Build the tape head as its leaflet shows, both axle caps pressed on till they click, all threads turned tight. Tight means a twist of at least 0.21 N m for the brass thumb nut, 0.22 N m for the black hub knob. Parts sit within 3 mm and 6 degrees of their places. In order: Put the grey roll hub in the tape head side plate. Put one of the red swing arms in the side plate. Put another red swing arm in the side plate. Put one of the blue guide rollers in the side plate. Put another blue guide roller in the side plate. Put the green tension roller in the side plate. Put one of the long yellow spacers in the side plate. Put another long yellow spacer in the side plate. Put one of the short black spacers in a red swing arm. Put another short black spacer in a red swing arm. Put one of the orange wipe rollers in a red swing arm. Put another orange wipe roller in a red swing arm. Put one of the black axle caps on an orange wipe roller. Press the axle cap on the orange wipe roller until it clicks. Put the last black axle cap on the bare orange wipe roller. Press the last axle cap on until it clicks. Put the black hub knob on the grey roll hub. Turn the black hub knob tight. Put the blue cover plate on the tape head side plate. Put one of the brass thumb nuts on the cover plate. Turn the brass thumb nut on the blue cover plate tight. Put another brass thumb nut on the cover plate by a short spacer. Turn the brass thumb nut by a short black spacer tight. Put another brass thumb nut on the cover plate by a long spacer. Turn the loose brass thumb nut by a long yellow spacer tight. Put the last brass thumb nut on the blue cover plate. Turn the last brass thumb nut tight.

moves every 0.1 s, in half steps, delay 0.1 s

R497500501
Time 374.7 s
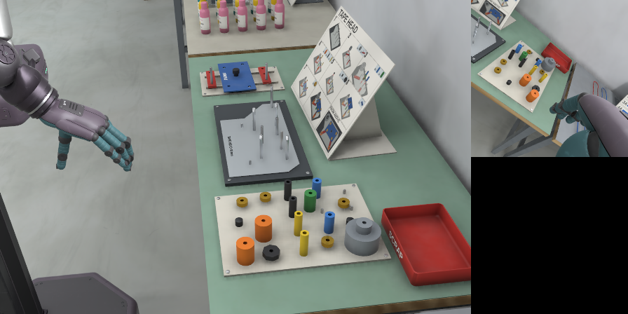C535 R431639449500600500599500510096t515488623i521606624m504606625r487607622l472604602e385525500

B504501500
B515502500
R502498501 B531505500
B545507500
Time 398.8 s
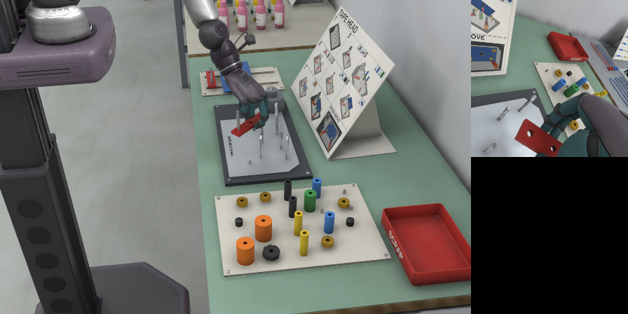C535 R504682548500600500570500429022t515529624i524566625m506566625r490543556l478542551e446561604

R494514465
R497510485
hold
hold
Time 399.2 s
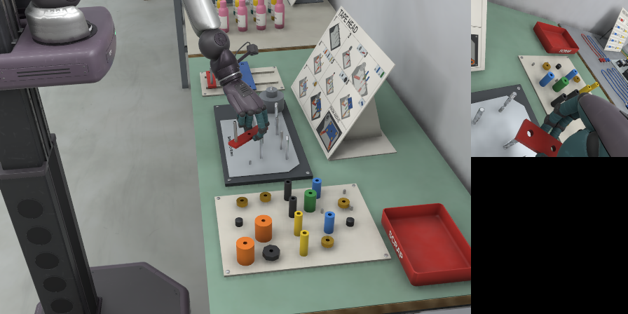C535 R503685540500600500566499425022t515529624i524566625m506566625r490543556l478542551e451564602

hold
hold
R498504499500504504500
R500510500498508508500
R500510500498506508500
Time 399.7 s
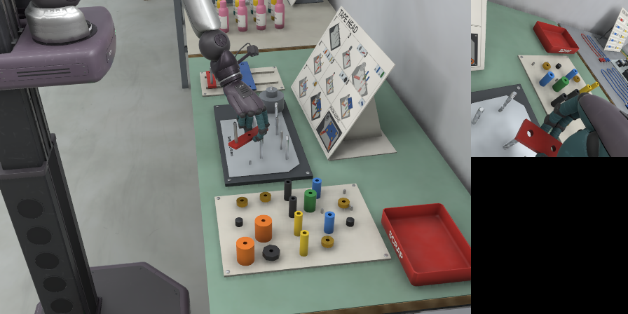C535 R503686540500600499565499424022t515529624i524566625m506566625r490543556l478542551e451564602

R501508498
R499506497
R498506499
R498506499
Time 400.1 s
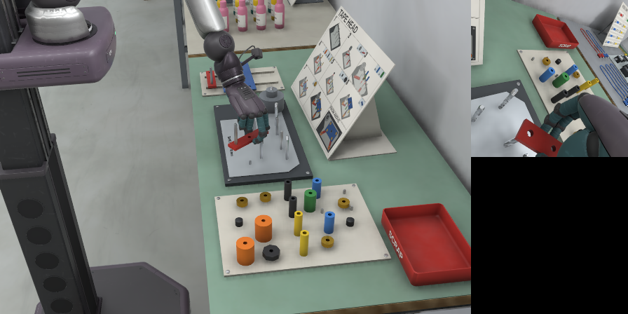C535 R503687540496600498563501423022t515529624i524566625m506566625r490543556l478542551e452565602

R498506499
R498508499
R499510497
R497512496
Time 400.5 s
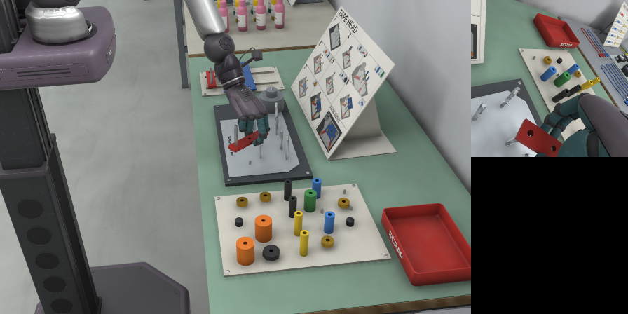C535 R503689541496600498563501423022t515529624i524566625m506566625r490543556l478542551e452566602

R497512496t504525492
R498514499
R498514499
R498510499
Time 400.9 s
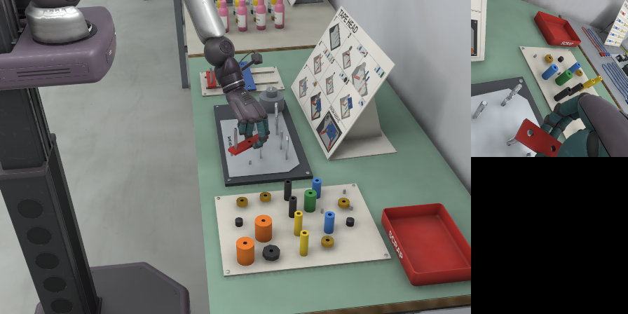C535 R503691540496600498563501423022t516529624i524566625m506566625r490543556l478542551e453569602

hold
hold
Rt503524492m499489496
hold
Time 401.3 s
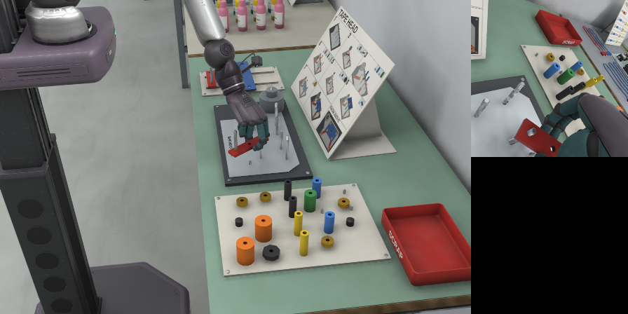C535 R503693541496600498563501423022t516528624i524566625m506566625r490543556l478542551e453570602

hold
R499504497499498502500
R499510497501496503500
R497514496
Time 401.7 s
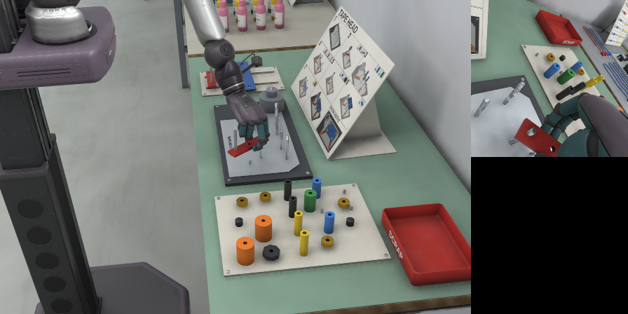C535 R503693541496600498564501423022t516528624i524566625m506566625r490543556l478542551e453570602

R497514496
R499514497t502523492
R498514499
R498516499
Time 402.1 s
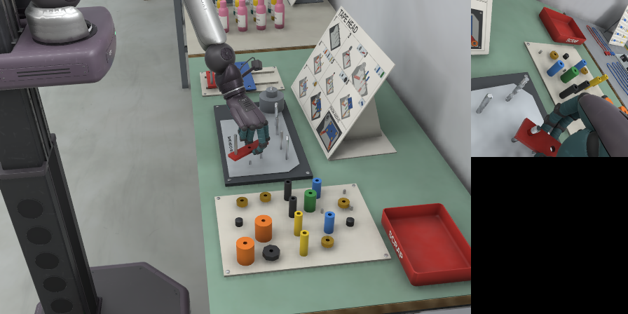C535 R503696540495600499565502424022t516528624i524566625m506566625r490543556l478542551e454572602

R498516499
R499516497
R499514497
R497514496
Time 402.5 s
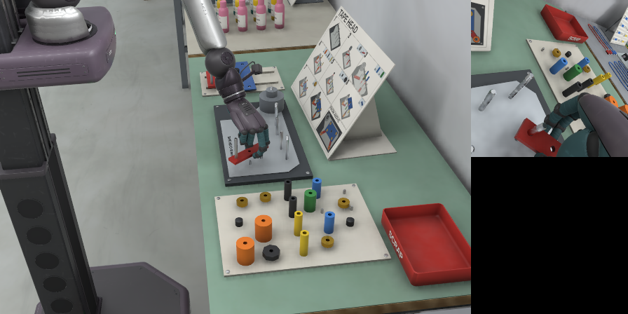C535 R503699540495600499565502424022t516528624i524566625m506566625r490543556l478542551e455575602

R498514499
R498514499t501523492i498488496m500490496
R498516499
R497516496
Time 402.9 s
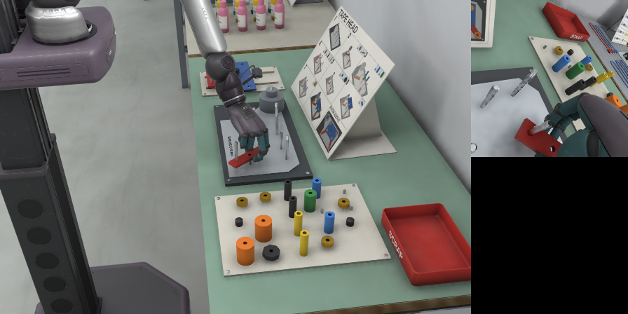C535 R503701541495600499565502424022t516528624i524566625m506566625r490543556l478542551e455578602

R497516496
R499514497
R498514499t501524491i498487496
hold
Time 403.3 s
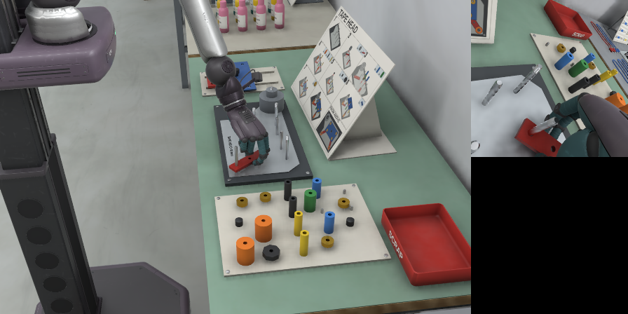C535 R503704540495600499565502424022t516528624i524566625m506566625r490543556l478542551e455581602

R496504498
hold
hold
R497498496t501513496i499493498m500494498
R497496496t500500501i500499500m500499500
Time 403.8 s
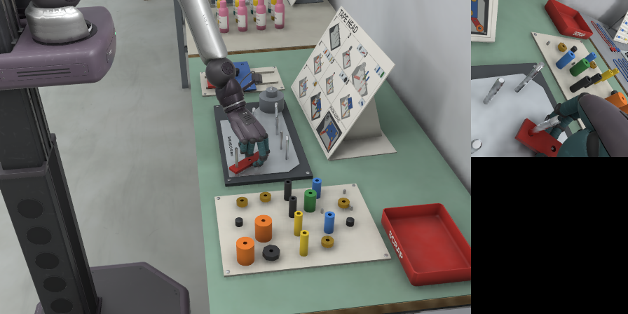C535 R503705541495600499565502424022t515529624i523566625m506566625r490543556l478542551e455582603

Rt500498500i500502500m500502500
Rt500497500i500504500m500504500
R498498499t500490499i500511500m500511500r500499502l500499501
R500494500t500488500i500512500m500511500r500497503l501497503
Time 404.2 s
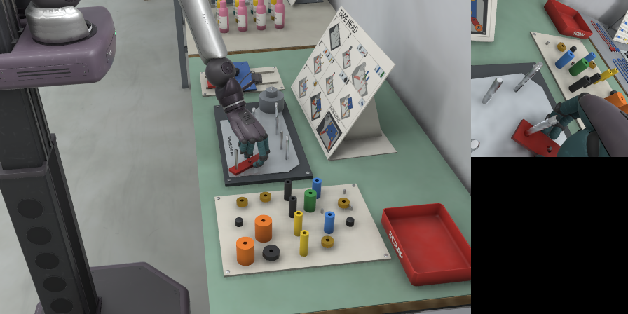C535 R503705540495600499565502424029t515525624i523569625m506569625r490543556l478542551e455582603

R500478500t500491500i500508500r500499505l500499504
R498454499r500499503l500499503
R499424497r500500502l500500506
R498402504r500500502
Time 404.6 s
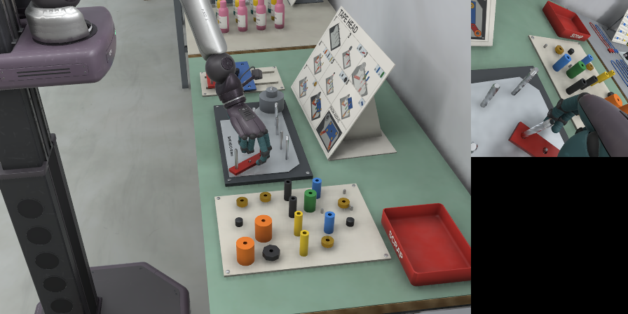C535 R503700540495600499565502424049t515515624i523579625m506579625r490541561l478540555e455579602

R493396526500496500500r500500502
R485406553500488500500r500500502
R472432590500480500500r500500502
R467458616501474498500r500500502
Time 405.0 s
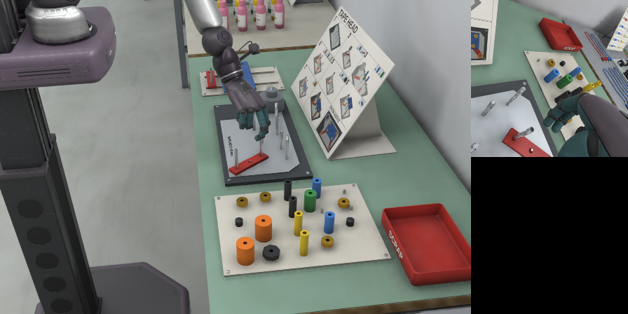C535 R502684546495600499568502426050t515514624i523579625m506579625r490541563l478540559e450563603

R463478632503472499500r500500502
R463490637503472499500
R460494637503470499500r500499501e401490533
R460496637503470499500
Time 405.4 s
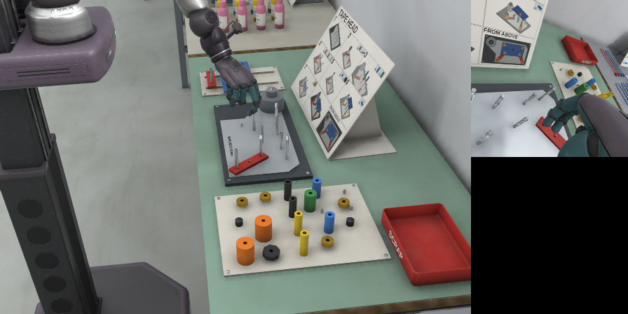C535 R496680568496600499578502438050t515514624i523579625m506579625r490541565l478540559e432557610

R459498639503470499500
R462502638503470499500
R462504638501470498500
R462506638501470498500
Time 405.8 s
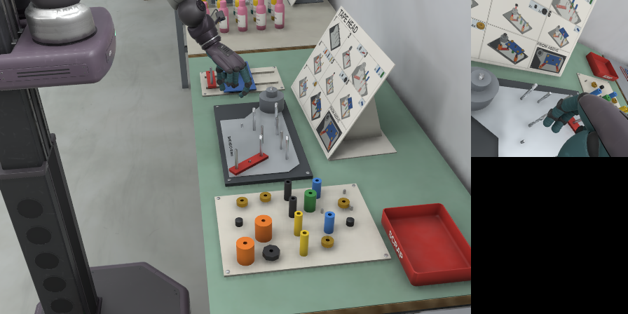C535 R490680592497600499588502453050t515514624i523579625m506579625r490540566l478540559e417557615

R462506638501470498500
R460508637503470499500
R460512637503470499500
R461514636503470499500
